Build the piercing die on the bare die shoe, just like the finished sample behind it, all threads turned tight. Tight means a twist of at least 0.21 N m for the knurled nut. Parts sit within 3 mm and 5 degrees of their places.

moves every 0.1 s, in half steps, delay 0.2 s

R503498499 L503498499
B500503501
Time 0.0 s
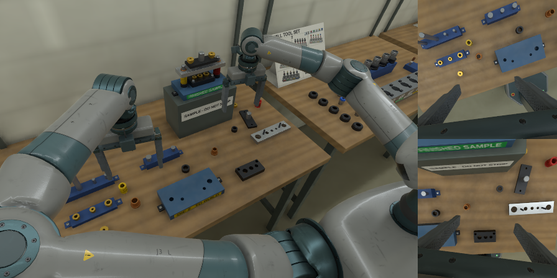C546 R540657446500600500595500532128e621608428 L456646358500600500595500532128e449574273

B501509503
B503519506
B504529510
B504537513
B505545515
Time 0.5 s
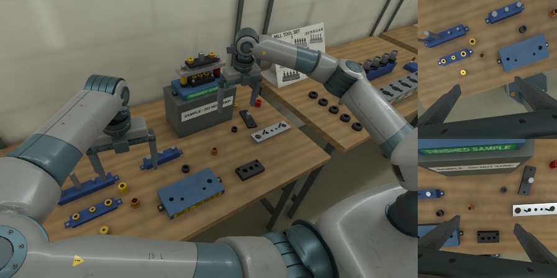C546 R531657444499600500594501534128e611608426 L449646354500600500594500534128e442574269

B506551518
B506556520
B506560521
B507563521
B507564522
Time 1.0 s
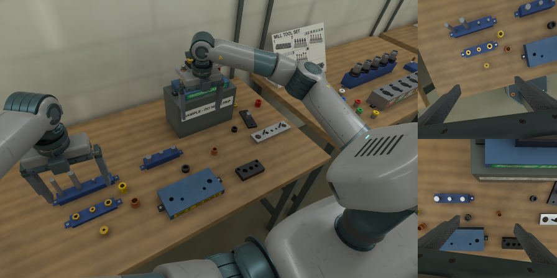C546 R492657431500600500591500540128e575608420 L417646336500600500591500540128e417575251

B507563522
B507561521
B506557520
B505552518
B505546516
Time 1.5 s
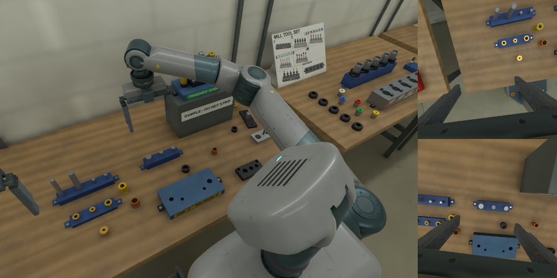C546 R448657414500600500588500548128e532608409 L381647313500600500588500548128e388574228

B505539513
B504531511
B503521508
B502512504
hold
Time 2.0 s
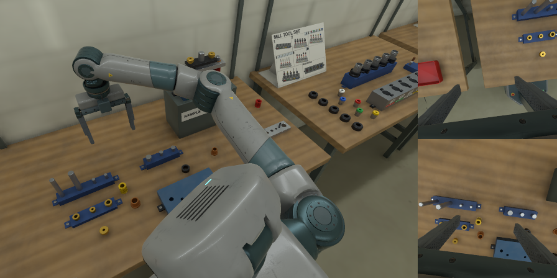C546 R424657402500600500586500552128e508608402 L361647298501600500586499552128e372574214

hold
hold
hold
hold
hold
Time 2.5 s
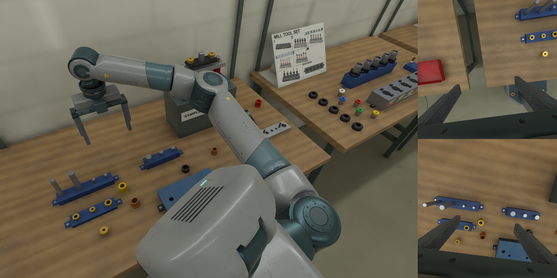C546 R423657402500600500586500552128e507608401 L361646298500600500586500552128e371574213

R504498499
L506496500
hold
hold
hold
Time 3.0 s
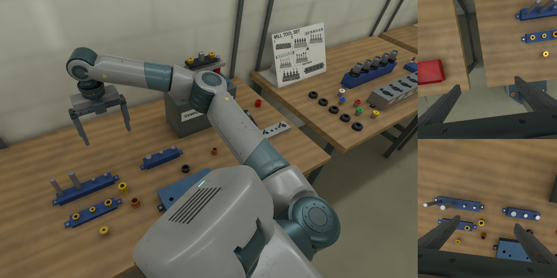C546 R423657402500600500586500552128e507608401 L360646298500600500586500552128e371574213

R503498499
hold
L503498497
L500498494502498501500
L497500490503496499500
L496502488503494499500
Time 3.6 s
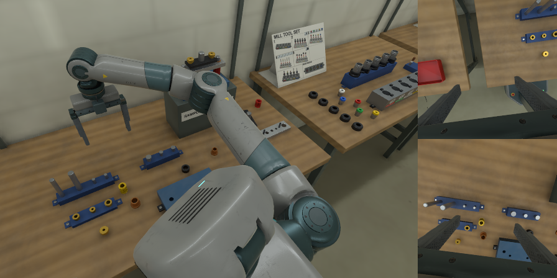C546 R423657402500600500586500552128e506608401 L360647298500600500586500552128e371575213

L494504485503492497500e500510487
L493504483505492498500e501512484
L492506480505490498500
L490510480505488498500
L491514478506488496500e496530473
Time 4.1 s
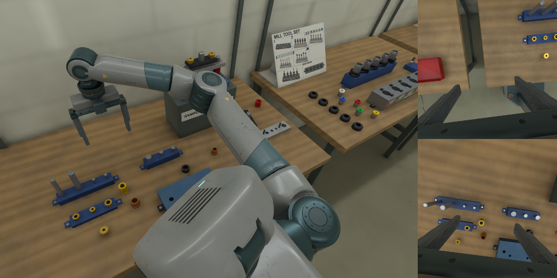C546 R423657402500600500586500552128e506608401 L358648295502600503583497556128e371578208

L489516477508488494500e497534472
L491518478508488494500e498536470
L490520480508486494500e495542471
L492524480509486492500e495546473
L495528484510486491500e494550475
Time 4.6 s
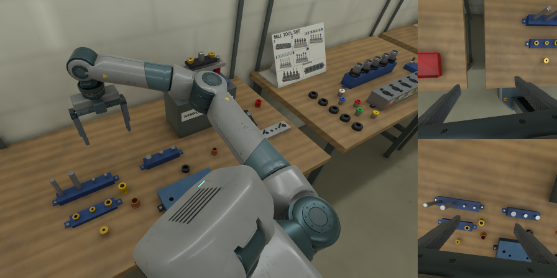C546 R423657402500600500586500552128e507608401 L355651290506599509577490563128e371587200

L498532489508488490500e491556478
L500536494508488490500
L501538498508488488500e486568485
L505540504510490489500e487568487
L509542510511492487500e486572493
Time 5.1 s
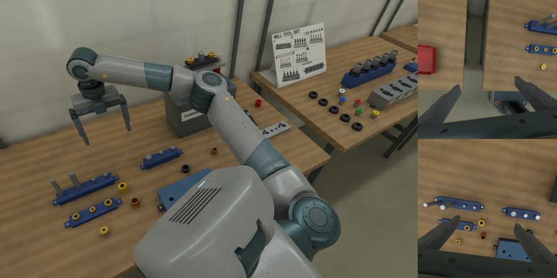C546 R423657402500600500586500552128e507608401 L354659288512598517569480570128e369599195

L513542517509492486500e483574500
L516542527509494486500e477582511
L520542534508496488500e474586521
L524542542508498488500e474582527
L527540550508500488500
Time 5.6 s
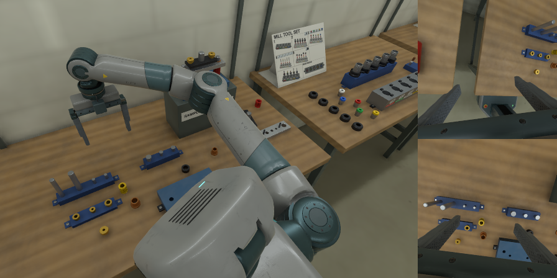C546 R423657402500600500586500552128e507608401 L355668292521595525562467572128e366615194

L531536557506502489500
Re493502496 L534530562506504489500e472568552
L536526567505506491500e470560557
L539522571505508491500e472550564
L544520576504510493500e470546574
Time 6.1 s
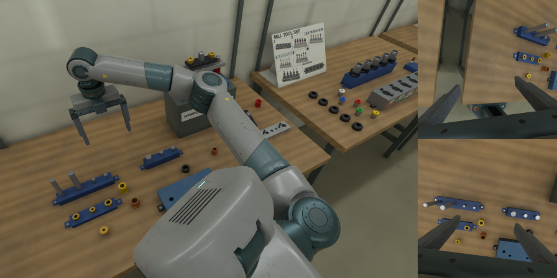C546 R423657402500600500586500552128e506608401 L361677303529591529559459570128e361629203

L544514574503510497500e473534573
L545510572501510498500e474522576
L546508569499512502500e476512576
L544508564497512503500e478504577
L541506559496512505500e480502582
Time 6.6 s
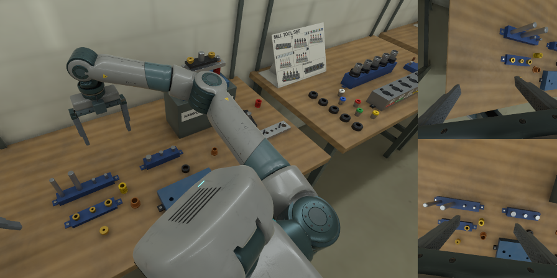C546 R423657402500600500586500552128e507608401 L370681319535589528562455564128e355636219

L539506553494512506500e482494583
L536506548493512508500e485486581
L531504545492512512500e487476576
L527502539491512514500e489470575
L522500533490512516500e492468567
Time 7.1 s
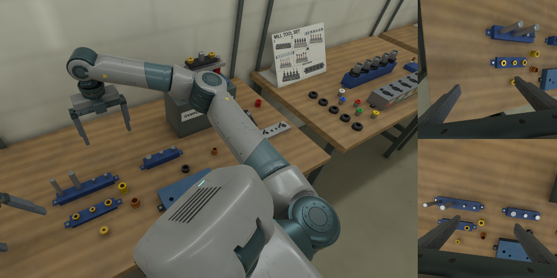C546 R423657402500600500586500552128e506608401 L378683332534592521570461560128e351634235

L517500529490510516500e494468566
Re492500497 L513500524490510516500e496464560
L510498520492508516500e500460555
L504494518492508518500e500458549
L503492516492506518500e503458552
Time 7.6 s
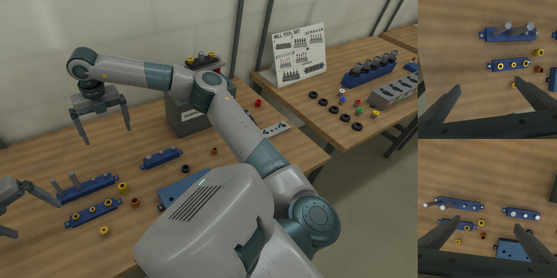C546 R423657402500600500586500552128e506608401 L382684339524596511579474556128e350626249

L500492513492506516500e504460544
L499492510492504516500e504462537
L495490509493504514500e505460534
L494490506493504514500e507466536
L494490506495504513500e507470530
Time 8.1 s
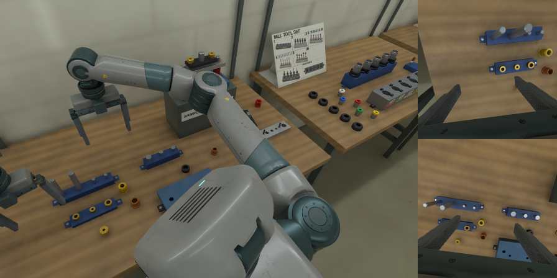C546 R423657402500600500586500552128e506608401 L382683342512599505584487554128e351617258

L494490504495502513500e506474525
L495490502496502511500e506476521
L497492501e505480516
L497494501498500506500
L497494501499500504500
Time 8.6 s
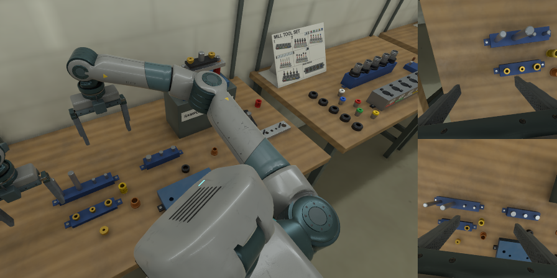C546 R423657402500600500586500552128e506608401 L380681343503600501585497552128e353611262

L500496500499500504500
hold
hold
hold
hold
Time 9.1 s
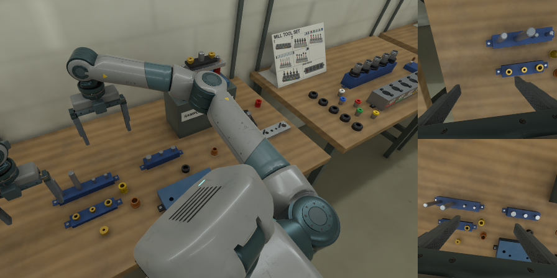C546 R423657402500600500586500552128e506608401 L379681344500600500585500552128e353609263

hold
L505496498
hold
L505494498
L504496499
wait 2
R492510491 L511496493
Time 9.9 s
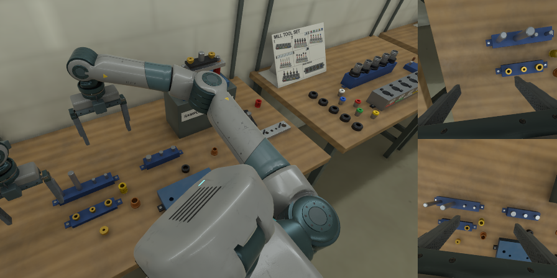C546 R423657402500600500586500552128e506608401 L380680343500600500586500552128e353609263

R481526481500500500460 L522492484500500500460
R461552466500500500460 L542484470500500500460
R449574457500500500460 L562480456500500500460
R450592460502500501460 L581476443500500500460e501484484
R462602468502500501460 L590474436500500500463e502480482
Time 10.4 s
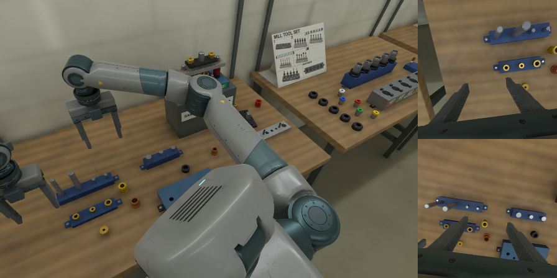C546 R417665397500600500586500552086e501613398 L386679339500600500585500552070e353608261

R481604483501500503474 L589474438e503478486
R494606492 L583474444
R501600498 L561480458
R503594499 L541486472
R503570499 L522494484
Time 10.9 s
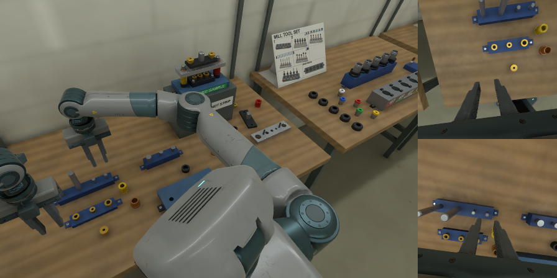C546 R412688393500600500586500552029e497626397 L403674326499600501585500552033e353604258

R503546499
R503520499
hold
hold
hold
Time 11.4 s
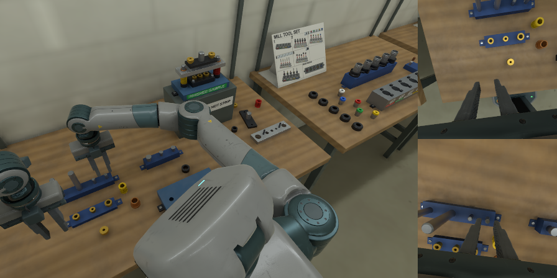C546 R411699393500600500586500552029e497632397 L405673325500600500585500552033e354603258

hold
hold
R504496499
hold
hold
R505496498
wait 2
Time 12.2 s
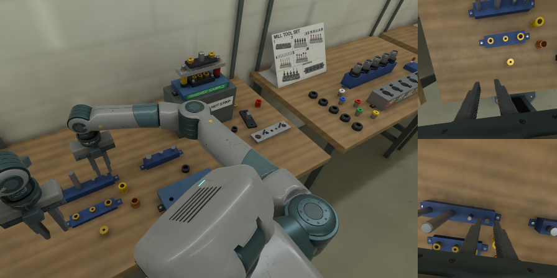C546 R412698393500600500586500552029e497632397 L405673325500600500585500552033e354603258

R502508501
R499522502
R499532502
R500534500
R503528499500500500500
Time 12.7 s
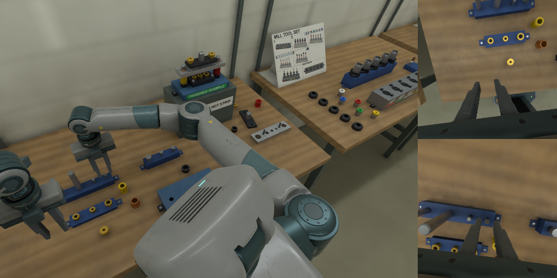C546 R411701393500600500586500552029e497633397 L405673325500600500585500552033e354603258

R504522499
hold
R504504501500500500500
hold
R503498499500500500471
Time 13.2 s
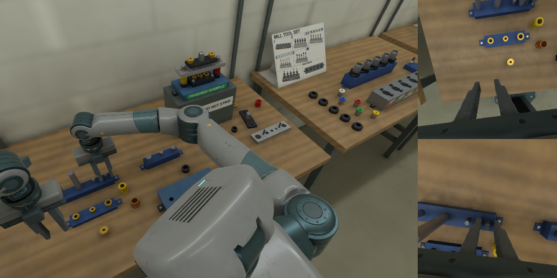C546 R411706394500600500586500552029e497636397 L405673325500600500585500552033e354603258

hold
hold
hold
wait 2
R503486499
R503474499
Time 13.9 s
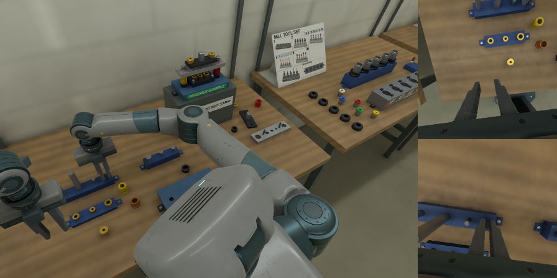C546 R411706393500600500586500552011e497636396 L405673325500600500585500552033e354603258

R504454499
R511444499
R528450497
R549468493
R578484493
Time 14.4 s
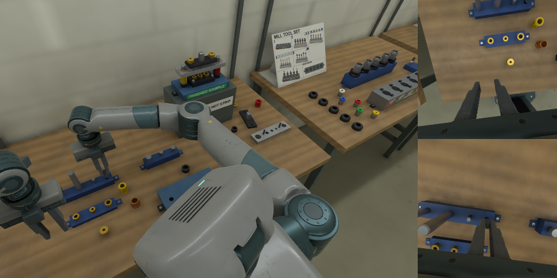C546 R413698393500600500586500552011e498631398 L405673325500600500585500552033e354603258

R603494491
R620498488
R627500487
R632500486
R632500486
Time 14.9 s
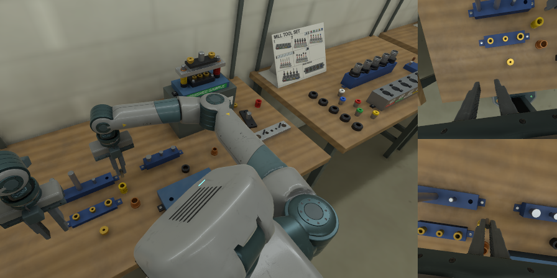C546 R434696391499600501586500552011e518631409 L405673325500600500585500552033e354604258

R632502486
R632502486
R632500486
R631500488
R631500488
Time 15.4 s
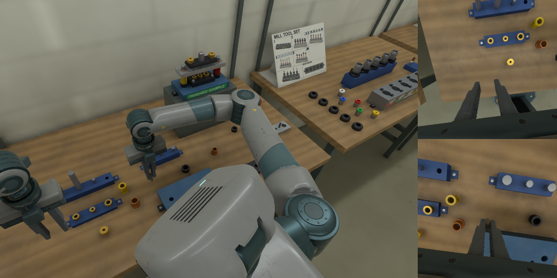C546 R462696388499600501586500552011e542632416 L405673325500600500585500552033e353604257

R632502486
R632502486
R632502486
R620500488
R608500488
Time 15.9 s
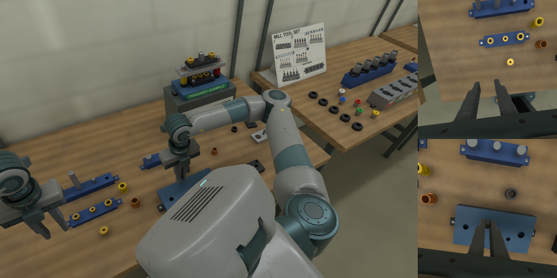C546 R490697385499600501586500552011e569633417 L405673325500600500585500552033e353604257

R579500491e576494488
R553500493
R527498496
hold
hold
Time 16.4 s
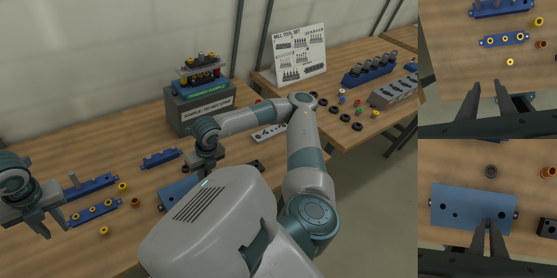C546 R507697384500600500586500552011e585632415 L405673325500600500585500552033e353604257

hold
hold
hold
R501500498
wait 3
R501508498
R499516497
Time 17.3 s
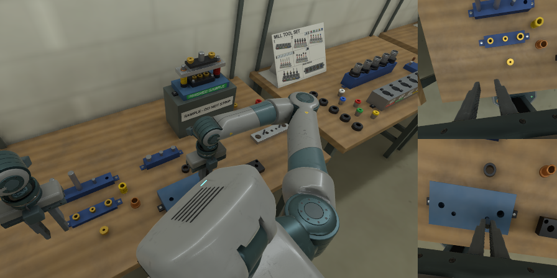C546 R507697383500600500586500552011e585632415 L405673325500600500585500552033e353604257

R499524497
R501524498
R501524498
R501522498
R501514498
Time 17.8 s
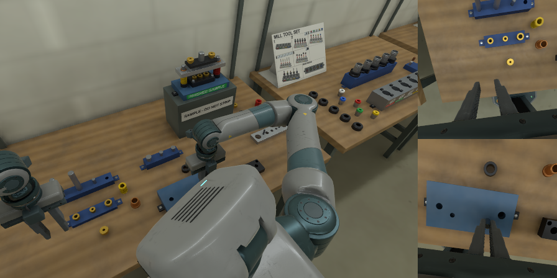C546 R506701383500600500586500552011e585635415 L405673325500600500585500552033e353604257

hold
hold
hold
R501504498500500500511
hold
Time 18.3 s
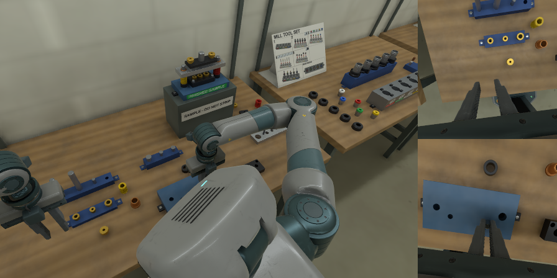C546 R506703383500600500586500552011e585636414 L405673325500600500585500552033e353604257

hold
hold
R503490497
R503480499
R501464498
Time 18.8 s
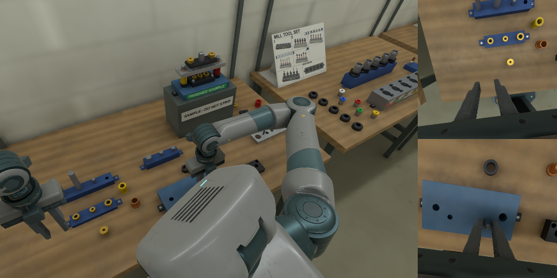C546 R506704383500600500586500552022e585637414 L405673325500600500585500552033e353604257

R496452499
R481454500
R458472500
R426488500
R396498502e394500514
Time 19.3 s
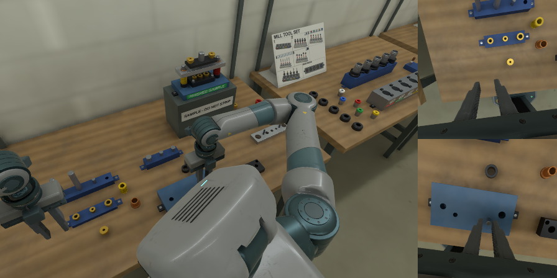C546 R503696383500600500586500552022e581632415 L405673325500600500585500552033e353604257

R377502502e376500510
R368504501e370500504
R367504501499500502508e372502496
R364502502
R364502502501500503500
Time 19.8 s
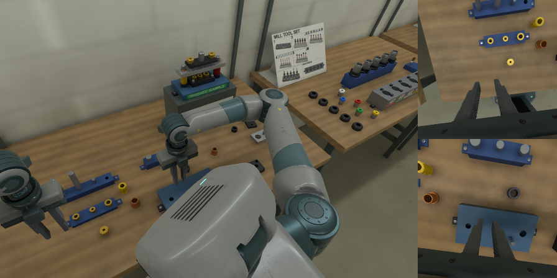C546 R477697385501600500586500552030e555632417 L405673325500600500585500552033e353603258

R364504502
R364504502
R364502502
R366502503
R365502505
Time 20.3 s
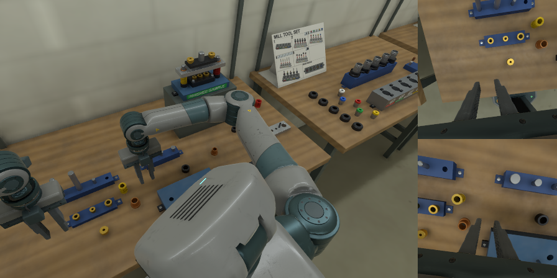C546 R447697386501600499586500552030e527632412 L405673325500600500585500552033e353603258

R365502505
R365502505
R370502504
R378502505
R401502504
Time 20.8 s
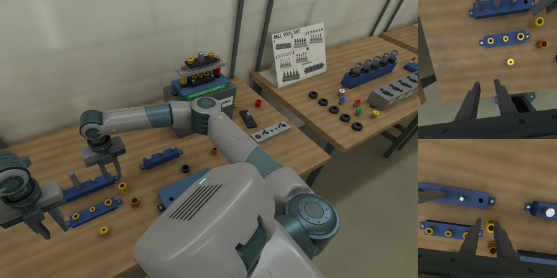C546 R417698387501600499586500552030e501632399 L405673325500600500585500552033e353603258

R432500502
R463500502
hold
R497498501
hold
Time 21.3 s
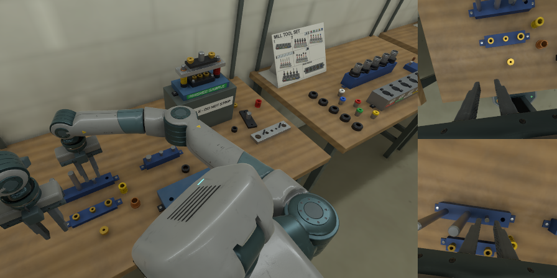C546 R402699387500600500586500552030e487631389 L405673325500600500585500552033e353603258

hold
hold
R502518501
R501536503
R501544503
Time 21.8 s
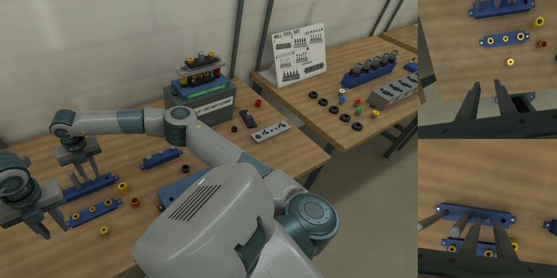C546 R402699387500600500586500552030e487632389 L405673325500600500585500552033e353603258

R502532501
R503516499
hold
R503500499
R504498499500500500471
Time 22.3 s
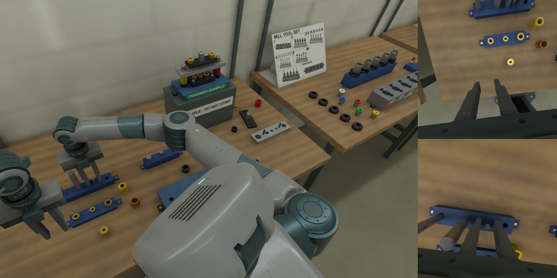C546 R401706388500600500586500552030e487635388 L405673325500600500585500552033e353603258

hold
R503498499
hold
hold
hold
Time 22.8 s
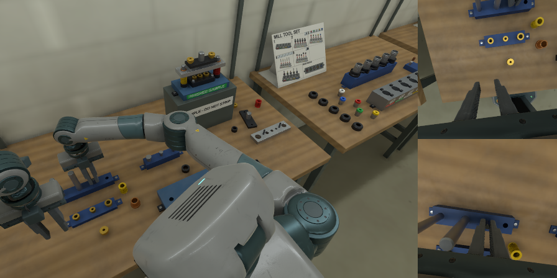C546 R401706388500600500586500552011e487635388 L405673325500600500585500552033e353603258

R503486499
R504472499
R504450499
R511438499
R529446495
R552462490
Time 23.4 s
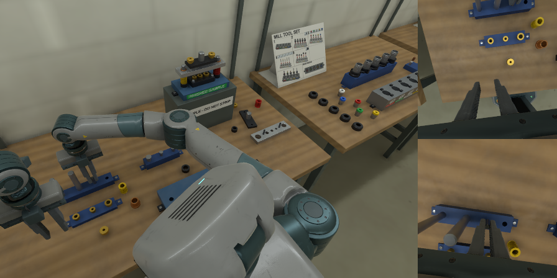C546 R401701388500600500586500552011e487631389 L405673325500600500585500552033e353603258

R581482486
R606494481
R624500477
R631502475
R633502476
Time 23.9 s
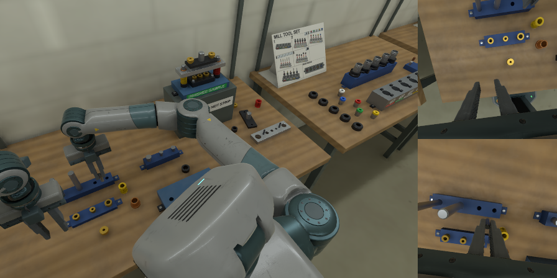C546 R416695385499600501586500552011e503630401 L405673325500600500585500552033e353603258

R633504476
R633504476
R634504474
R634504474
R633504476
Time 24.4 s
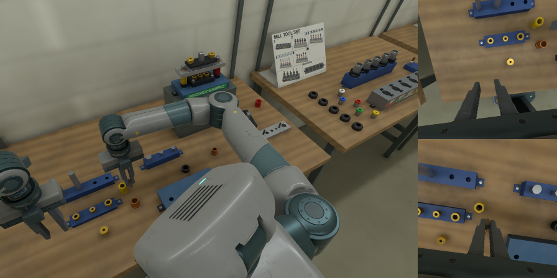C546 R444696380499600501586500552011e526631412 L405673325500600500585500552033e353603257

R631504475
R631502475
R622502476
R608502480
R581504486
